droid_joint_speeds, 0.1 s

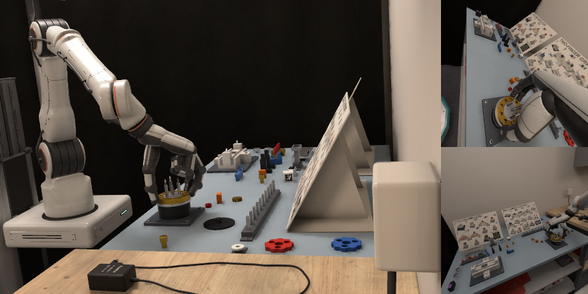R joints 39 3 116 20 77 -126, 473 -162 70, -1 1 -100, 69 72 0, 77, tips 22 11 176, 34 109 178, 9 110 178, -15 61 80, -31 60 72. Torso joints 407. Base. Camera 940 -1378 424, -26 95 -19, 96 25 -9

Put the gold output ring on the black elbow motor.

[0.00, 0.00, 0.00, 0.00, 0.00, 0.00, 0.42, 0.000, 0.000, 0.000, 0.000, 0.000, 0.000, 0.000, 0.000, 0.000, 0.000, 0.000, 0.000, 0.000, 0.000, 0.000, 0.000, 0.000, 0.000, 0.00]
